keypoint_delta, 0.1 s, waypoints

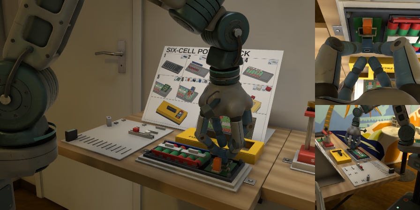R 161 237 584, 14 97 19, -24 -15 96, 21, tips 0 -25 156, 24 0 156, 0 15 153, -15 0 152. Base. Camera 1095, 0 24 97, 100 -2 0

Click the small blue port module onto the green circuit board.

R511502517478500484485511456t500505498i492499497m500501500r500500500 B500500500
